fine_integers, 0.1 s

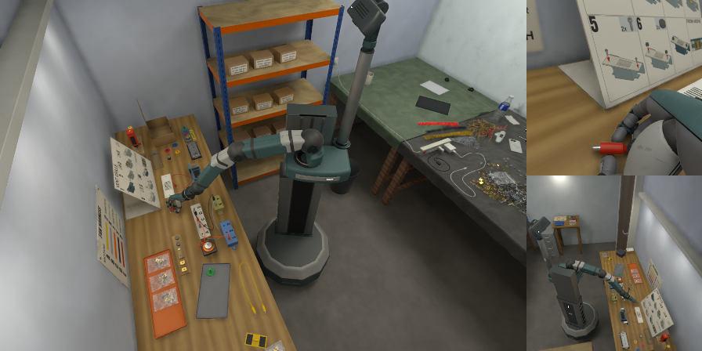R 180 -738 -3, 49 -30 -82, -51 -86 0, 10, tips 17 28 106, 18 61 108, 7 44 67. Base. Camera 1029 -130 1311, -66 -6 -75, -9 100 0
17972,-73786,-315,27475,-7591,8711,991,1747,2789,10583,1839,6145,10764,663,4414,6717,0,0,0

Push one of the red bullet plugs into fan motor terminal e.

17959,-73791,-513,27456,-7606,8735,290,1746,3183,10581,1839,5658,10763,568,4328,7480,-1,0,-1
